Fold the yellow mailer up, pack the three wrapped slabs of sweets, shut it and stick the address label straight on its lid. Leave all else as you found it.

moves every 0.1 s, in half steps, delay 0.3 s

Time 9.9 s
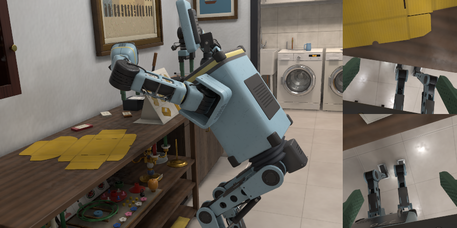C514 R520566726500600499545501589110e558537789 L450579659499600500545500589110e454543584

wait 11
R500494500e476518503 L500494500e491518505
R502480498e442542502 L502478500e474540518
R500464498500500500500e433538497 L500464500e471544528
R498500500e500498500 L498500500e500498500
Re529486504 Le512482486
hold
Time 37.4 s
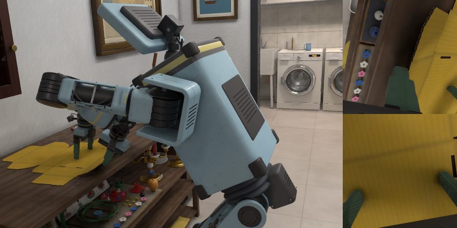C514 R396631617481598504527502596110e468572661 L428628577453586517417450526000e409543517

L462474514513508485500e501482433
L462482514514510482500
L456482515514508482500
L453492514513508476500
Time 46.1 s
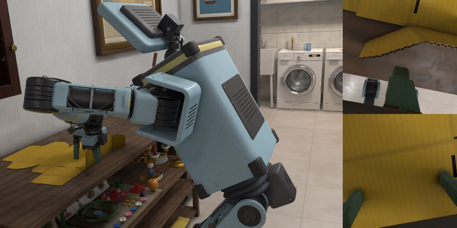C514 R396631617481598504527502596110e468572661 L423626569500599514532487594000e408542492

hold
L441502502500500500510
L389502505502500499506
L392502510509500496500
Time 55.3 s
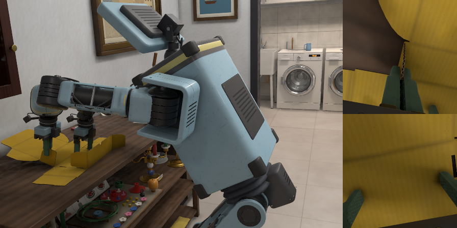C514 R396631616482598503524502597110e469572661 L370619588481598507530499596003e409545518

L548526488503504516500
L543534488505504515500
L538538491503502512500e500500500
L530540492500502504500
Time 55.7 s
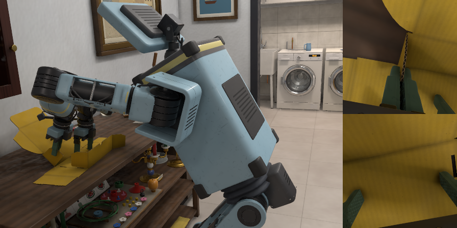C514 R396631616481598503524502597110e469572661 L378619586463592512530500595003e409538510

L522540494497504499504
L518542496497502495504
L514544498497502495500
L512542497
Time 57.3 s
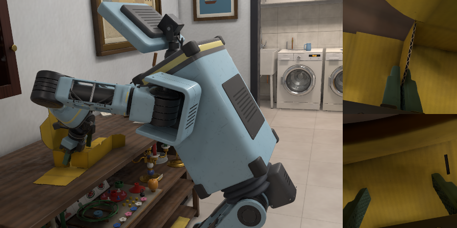C514 R396625617480598505526500597082e468570661 L387628583454588515530500595002e408541509

R487426506503500512470
R485426505503500512500
R483426506503500512470
R480426505503500512500
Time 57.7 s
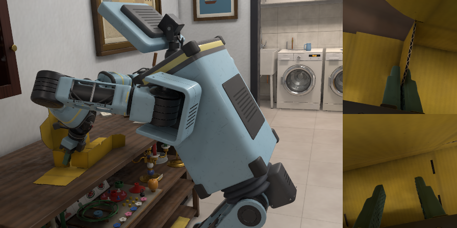C514 R396608618469595509527500596037e470561665 L387628583454588515530500595002e408541509

R480434505503500510500
R487460504
hold
R496502502
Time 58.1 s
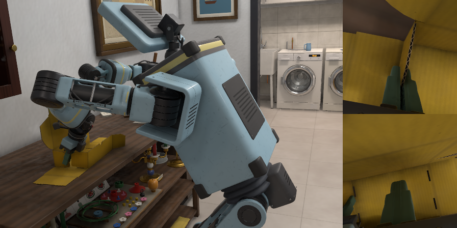C514 R393592619461591511527500596000e470553666 L387628583454588515530500595002e408541509

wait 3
R494506501
R492508502
R493506503500500500500
R495504503
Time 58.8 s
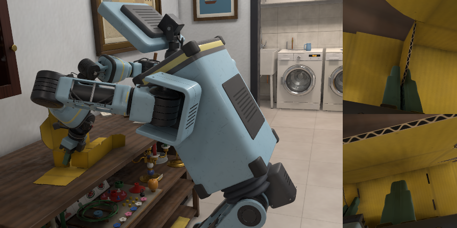C514 R393588619460591511527500596000e470550665 L387628583454588515530500595002e408541509

hold
hold
R482504504
R465504510
R443504516
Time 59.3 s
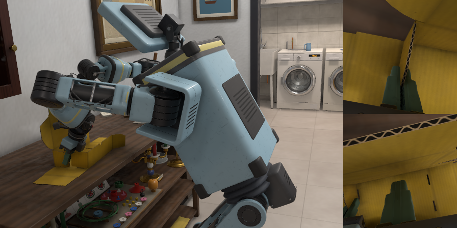C514 R392588619459591511527500596000e470551665 L387628583454588515530500595002e408541509

R428502521
R423504524
R426504522
R453504514
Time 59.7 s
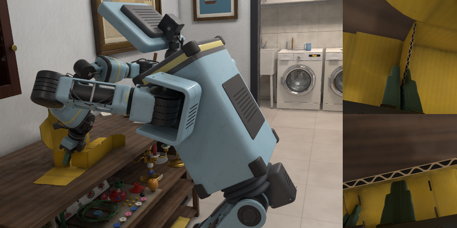C514 R385588621459591511527500596000e468551662 L387628583454588515530500595002e408541509

R486504509 L500534500
R530510521
R569522538
R591532551 L500534500499502498500
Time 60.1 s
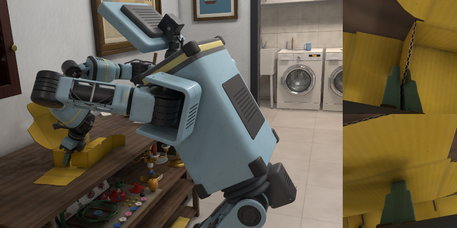C514 R372589624460591511527500596000e463550652 L387628583454588515530500595002e408541509

R601540558495500498500
R593550569479496499500
R565564580457490498500
R543576590440486500500
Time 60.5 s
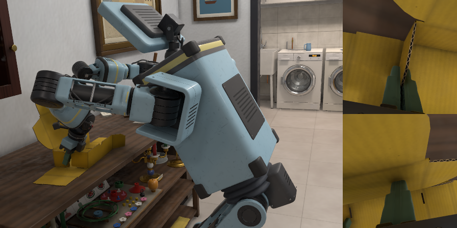C514 R385592631459590511527500596000e471553667 L387628583454588515530500595002e408541509

R535576592432486502500
R527560578443490501500
R512530543471494500500
hold
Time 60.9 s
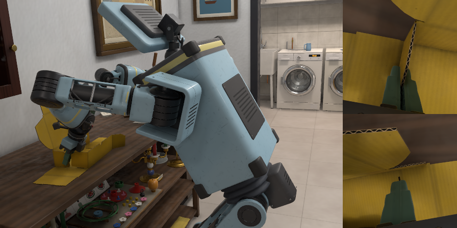C514 R400603647459590484520526594000e492564688 L387628583454588515531500595002e408541509

R497502499500500500500
hold
hold
R467552518
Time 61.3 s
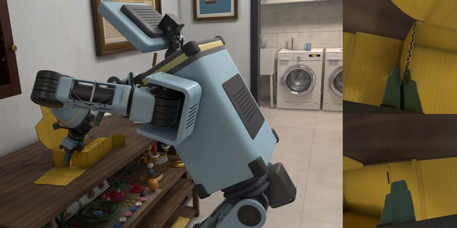C514 R404611657459582460515550585000e502572692 L387628583454588515530500595002e408541509

R435594527
R419586493
R423546455
R467520449503500501500
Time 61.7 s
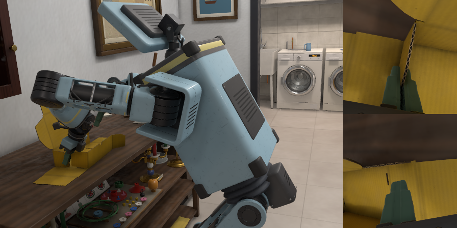C514 R402614659458582460516550585000e501574691 L387628583454588515531500595002e408541509

R520518444505500502500
R544512454519504507500
R549502459530508508500
R538500451538510506500
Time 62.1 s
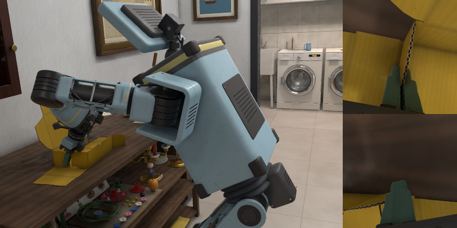C514 R389625655459582461516549586000e489578682 L387628584454588515530500595002e408541509

R523500442543510502500 L499534498
R504500438542510500500
R489500441537510498500
R475502448530508497500
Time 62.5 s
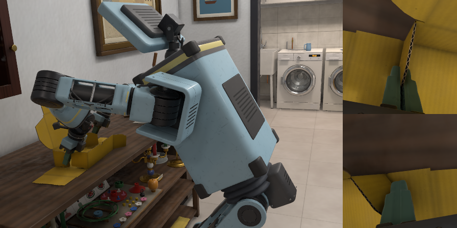C514 R399626645453586479519532593000e495576687 L387628583455588515531500595002e408541509

R465502455522506496500
R460502468513504496500
R461502479
R468502489
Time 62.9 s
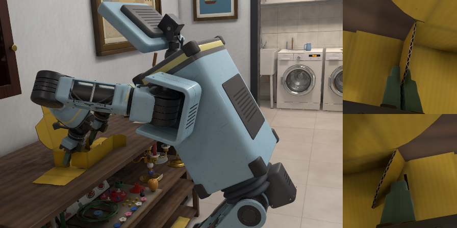C514 R399626632453588507525506597000e483574679 L387628583455588515531500595002e408541509

R475502494
hold
R490504503
hold
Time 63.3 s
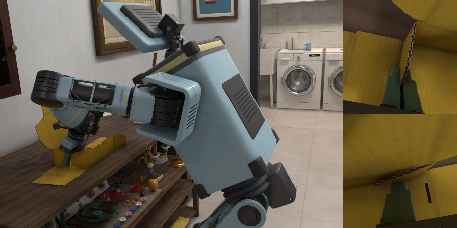C514 R392626627455588513527500596000e475573670 L387628583455588515531500595002e408541509

hold
hold
R545474514493500481500
R594444526488500461500
R613424532486500451500
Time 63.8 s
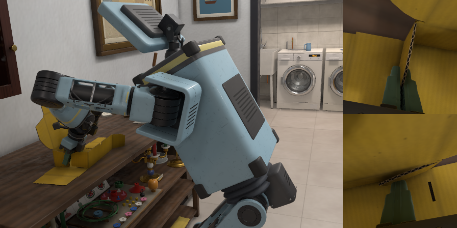C514 R390626626455588513527500596000e474573669 L387628583455588515531500595002e408541509

R614424529486500449500
R622448519490498460500
R630486506491498473500e555490549
R629526500495500480500
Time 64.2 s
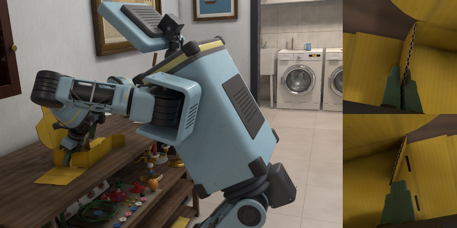C514 R409614631480598505527500596000e481564678 L387628583455588515531500595002e408541509

R612554497498502486500
R568594498497500490500
R518614505
R457584532 L500534500
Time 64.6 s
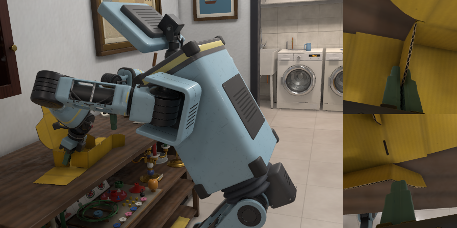C514 R433611632496600501526500597000e490564686 L387628583455588515531500595002e408541509

R411532556
R408504549
R428500526
R435502503
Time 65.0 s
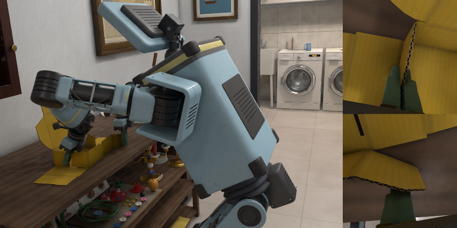C514 R438630635500600500526500597000e494573688 L387628583455588515531500595002e408541509

R434502483
R442502462
R456502450
R472502447
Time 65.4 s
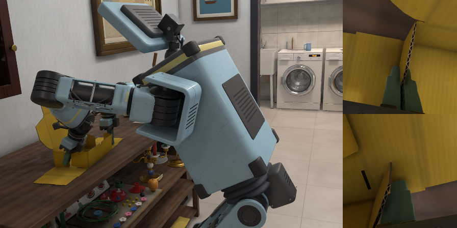C514 R420630640500600500526500597000e484573680 L387628583455588515531500595002e408541509

R486502447
R501502451
R512504456
R517504467
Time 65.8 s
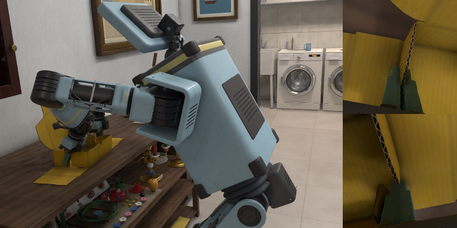C514 R413630631500600500526500597000e477573673 L387628583455588515531500595002e408541509

R515502480
R508502489
R500496496
R484462508
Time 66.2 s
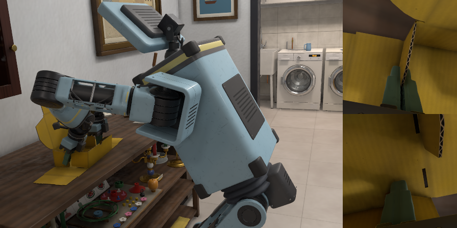C514 R415630621500600500526500597000e475574670 L387628583455588515531500595002e408541509

R467424520
R467408533
R474414548
R487446579
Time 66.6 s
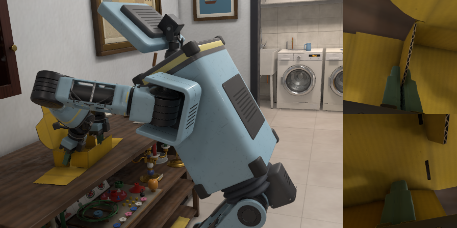C514 R415627620500600500526500597000e475572670 L387628583455588515531500595002e408541509

R497482610
R508510623
R513524620
R518536616
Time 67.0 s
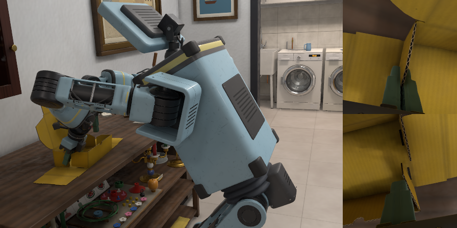C514 R411609631500600500526500597000e475563673 L387628583455588515531500595002e408541509

R519542613
R518548607499500498500
R516556592
R510568557
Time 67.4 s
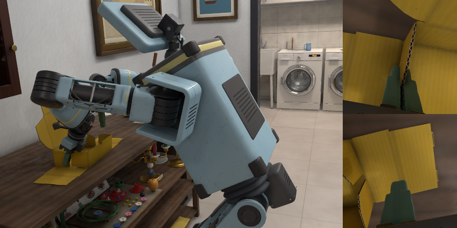C514 R414613657500600500526500597000e486564683 L387628583455588515531500595002e408541509

R501572521e507522501
R497562504
R496544500
R497524499
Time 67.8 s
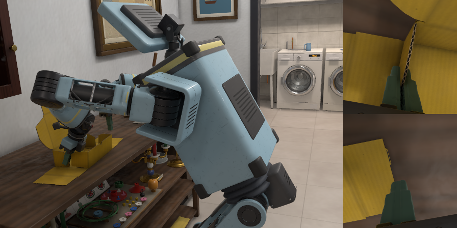C514 R417625675500600499526501597000e493569688 L387628583455588515531500595002e408541509

hold
hold
R495512489
R492510479501502497500
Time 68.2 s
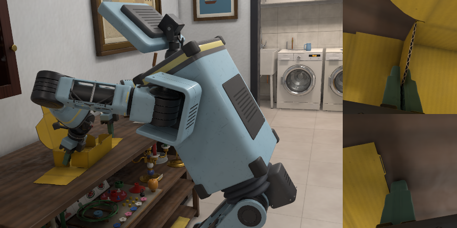C514 R417633676499600500526500597000e493571687 L387628583455588515531500595002e408541509

R491508478
R492506484497500499500
R495504489488500503500
R495500489478498506500
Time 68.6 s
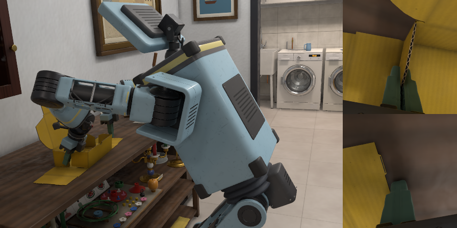C514 R417633675500600501527499596000e493571687 L387628583455588515531500595002e408541509

R494498487469498506500
R493496486464500508500
R492492484460500510500
R492490479460498510500
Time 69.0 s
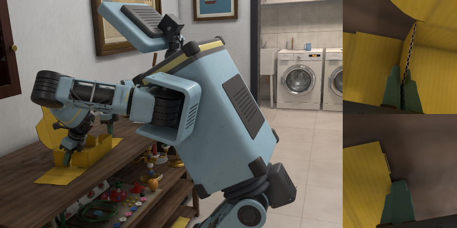C514 R417632674498600495527506596000e494572688 L387628583455588515531500595002e408541509

R491488478461498512500
R490486474465498510500
R488482470469498508500
R487480464472498507500
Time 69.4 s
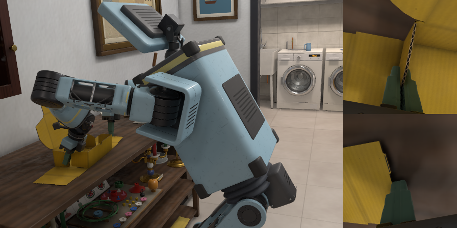C514 R417631674492595470526531591000e498575690 L387628583455588515530500595002e408541509

R485478460486498502500
R485476454
R486474458492500502500
R490478456482500504500
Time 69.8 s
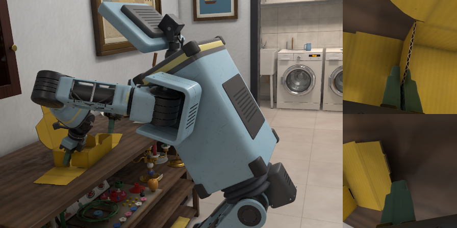C514 R416626672486586451524551583000e501577690 L387628584455588514530500595002e408541509

R498492450480500505500
R508508447482500504500
R520524455492500502500
R528534471504500498500
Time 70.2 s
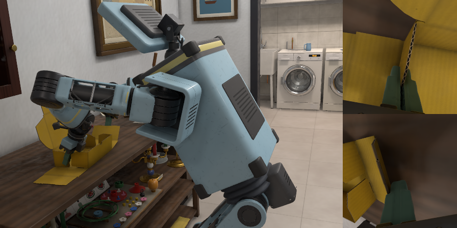C514 R414621663485582445522557579000e500577690 L387628583455588515531500595002e408541509

R532538483519498493500
R531536490529498491500
R517520494521498492500
R506510495
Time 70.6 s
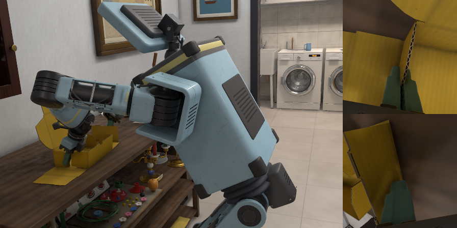C514 R419625655483580443522560577000e506581692 L387628584455588515531500595002e408541509

hold
hold
R506480488517504494510
R512456479535508490520e482454504
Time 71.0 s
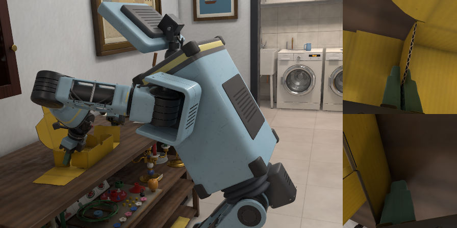C514 R423629654487587453523549584000e506580692 L387628584455588515531500595002e408541509

R505442473545506487500e456444492
R492440469548502484519e433444477
R482442458546500485500
R478450444540498485517
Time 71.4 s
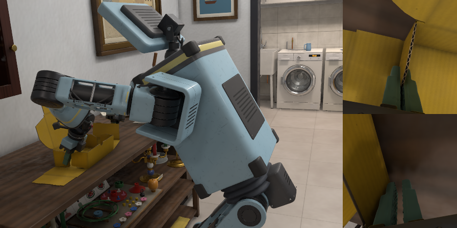C514 R425623652490594468529533590020e503572692 L387628584455588515531500595002e408541509

R475464434523498487500
R474480433506500486516
R477496438497500484500
R478506446492500479517
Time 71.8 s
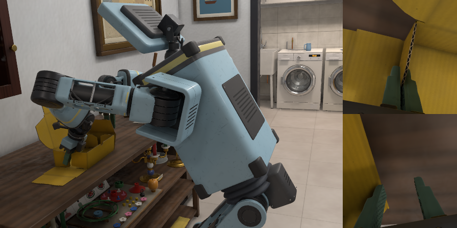C514 R423612644499600496530504595049e489564686 L387628584455588515531500595002e408541509

R487522468491500476500
R493536490491500476500
R496538497492500475497e479508470
R495536494493500477483e475500467
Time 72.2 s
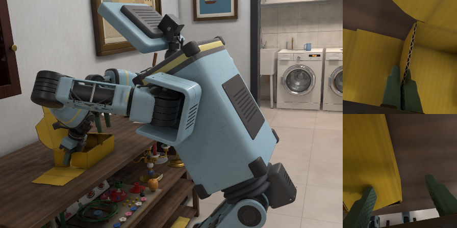C514 R419610631512599497531500595079e477563674 L387628584455588515531500595002e408541509

R495538494495500480500e478506468
R497546499496500482481
R496546502494500483500
R497542504496502487480 L498532496
